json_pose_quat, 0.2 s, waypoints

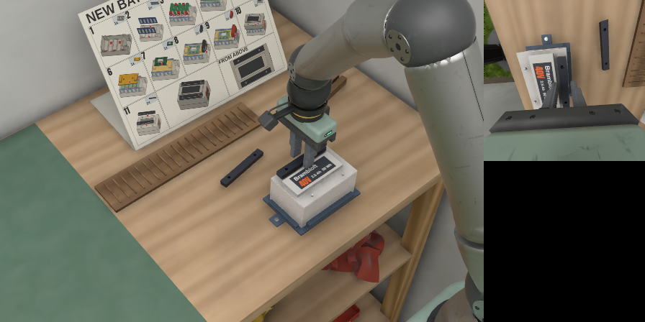R 497 -51 92, 0 0 -100, 100 1 0, 25. Base. Camera -104 582 1065, 51 -41 -75, -63 -78 0
{"arm": {"position": [0.497, -0.051, 0.092], "rotation": [0.001, -0.703, -0.711, 0.000], "gripper": 0.025}, "base": [0.000, 0.000, 0.000]}

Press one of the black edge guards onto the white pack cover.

{"arm": {"position": [0.497, -0.051, 0.099], "rotation": [0.001, -0.705, -0.709, 0.000], "gripper": 0.022}, "base": [0.000, -0.001, 0.000]}
